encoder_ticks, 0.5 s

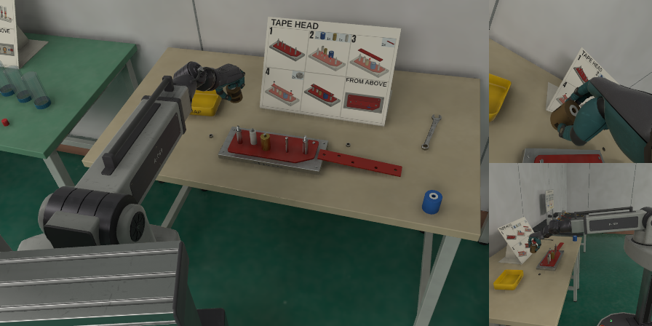R joints 15 84 53 -37 -37 46, 698 -236 158, 23 -21 -95, 72 -62 32, 37, tips 15 19 122, 24 71 123, 6 71 123, -8 28 64, -17 30 57. Torso joints 693. Base. Camera -508 -346 1058, 70 6 -71, -1 -100 -10
2216,2999,53,1623,1622,2575,37,15,19,122,24,71,123,6,71,123,-8,28,64,-17,30,57,693,0,0,2048

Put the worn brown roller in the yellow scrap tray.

2133,2983,103,1631,1743,2527,22,16,41,116,22,61,121,6,62,120,-8,28,62,-17,30,58,693,0,0,2048
